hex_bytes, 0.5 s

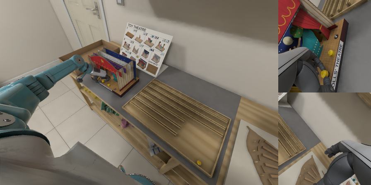R 447 252 38, 0 100 0, 47 0 88, 96, tips 15 -12 123, 21 106 124, 4 106 125. L -252 544 570, -6 98 20, -96 0 -28, 10, tips 17 -28 106, 18 -63 107, 6 -44 67. Base. Head 28 49. Camera 1325, 0 76 65, 100 0 0

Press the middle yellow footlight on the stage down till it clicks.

8008008008008008000008008008008008008008008008007C981472F800800800E4080D7F97FD7F37E0800800804843800800800800800
